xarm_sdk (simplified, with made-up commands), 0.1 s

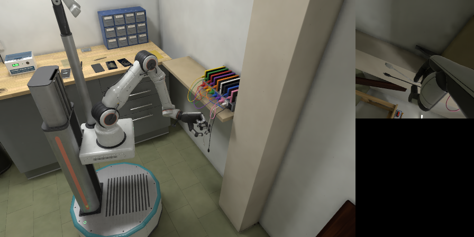R 627 7 727, 28 -93 -26, 96 27 6, 1, tips 24 50 154, 25 83 156, 9 61 98, -14 57 87, -30 56 79. Base. Camera 271 -1059 1728, 13 78 -61, 98 -18 -1
arm.set_servo_cartesian([627.0, 6.8, 726.9, 166.3, 74.7, 92.5])
arm.set_gripper_position(9)
arm.move_thumb(23.9, 49.5, 154.1)
arm.move_index(25.4, 83.5, 156.2)
arm.move_middle(9.3, 60.9, 98.1)
arm.move_ring(-13.9, 57.4, 87.4)
arm.move_little(-29.9, 56.1, 79.0)
base.move(0.0, 0.0, 0.0)

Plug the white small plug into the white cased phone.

arm.set_servo_cartesian([627.0, 6.8, 727.0, 166.0, 74.7, 92.1])
arm.set_gripper_position(76)
arm.move_thumb(24.7, 42.9, 154.7)
arm.move_index(24.6, 90.8, 156.0)
arm.move_middle(9.2, 61.5, 103.7)
arm.move_ring(-14.0, 56.9, 92.8)
arm.move_little(-29.3, 55.4, 82.3)
base.move(0.1, 0.1, 0.0)
